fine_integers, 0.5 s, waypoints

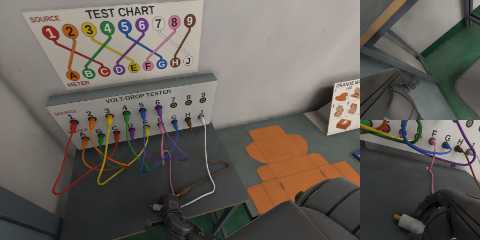R 332 -58 880, 24 34 -91, 81 -58 0, 29, tips 12 18 104, 20 60 105, 5 60 105, -9 34 55, -18 33 50. L 123 223 793, -34 6 -94, -94 4 34, 81, tips 13 10 103, 18 -89 104, 3 -90 105, -11 -90 102, -24 -88 86. Base. Head -26 47. Camera 122 -34 1574, 61 -30 -73, -43 -90 0
33240,-5780,87951,-25741,-13283,-5579,2921,1216,1818,10422,1972,6024,10483,505,5976,10534,-861,3388,5546,-1817,3301,5004,12276,22279,79255,20017,-21070,-4203,8060,1277,1036,10331,1774,-8922,10419,340,-8964,10527,-1054,-9011,10210,-2370,-8800,8566,0,0,0,-4488,8200

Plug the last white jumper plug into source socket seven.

33288,-5534,87449,-25740,-13294,-5559,2330,1216,2318,10422,1973,5624,10483,513,5467,10472,-872,3393,5470,-1740,3307,4934,12280,22203,79264,20009,-21064,-4218,8060,1283,1036,10331,1776,-8922,10419,341,-8963,10528,-1056,-9013,10209,-2371,-8802,8565,-6,1,3,-4484,8196
